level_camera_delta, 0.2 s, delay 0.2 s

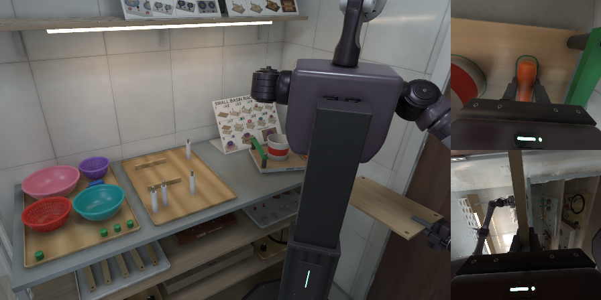R 752 782 896, -51 5 86, 2 100 -4, 12. L 437 774 1443, 0 100 0, 98 0 18, 33. Base. Camera 823, 1 48 88, 100 -2 0

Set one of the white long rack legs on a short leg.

R500497500504500502488 L499490500500500500522 B500500500
